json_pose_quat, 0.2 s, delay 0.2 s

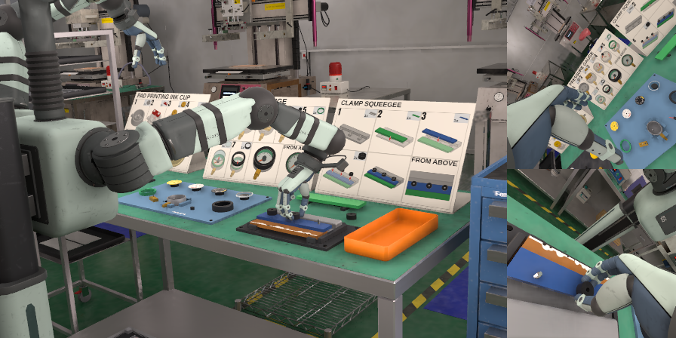R 483 -315 847, 1 0 -100, -90 43 0, 18, tips 13 23 104, 20 52 105, 4 54 105, -8 36 47. L 442 123 1218, 0 0 -100, -100 0 0, 81, tips 13 10 103, 18 -89 104, 3 -89 105, -11 -90 102. Base. Camera -611 -1126 1298, 74 63 -24, 64 -77 -6
{"right": {"position": [0.483, -0.315, 0.847], "rotation": [0.003, -0.534, 0.845, 0.000], "gripper": 0.018, "thumb": [0.013, 0.023, 0.104], "index": [0.020, 0.052, 0.105], "middle": [0.004, 0.054, 0.105], "ring": [-0.008, 0.036, 0.047]}, "left": {"position": [0.442, 0.123, 1.218], "rotation": [0.000, 0.707, -0.707, -0.001], "gripper": 0.081, "thumb": [0.013, 0.010, 0.103], "index": [0.018, -0.089, 0.104], "middle": [0.003, -0.089, 0.105], "ring": [-0.011, -0.090, 0.102]}, "base": [0.000, 0.000, 0.000]}

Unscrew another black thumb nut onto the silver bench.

{"right": {"position": [0.484, -0.313, 0.847], "rotation": [-0.002, -0.765, 0.644, -0.001], "gripper": 0.004, "thumb": [0.013, 0.029, 0.102], "index": [0.019, 0.049, 0.104], "middle": [0.005, 0.050, 0.103], "ring": [-0.008, 0.037, 0.047]}, "left": {"position": [0.442, 0.124, 1.218], "rotation": [0.000, 0.707, -0.707, 0.000]}}
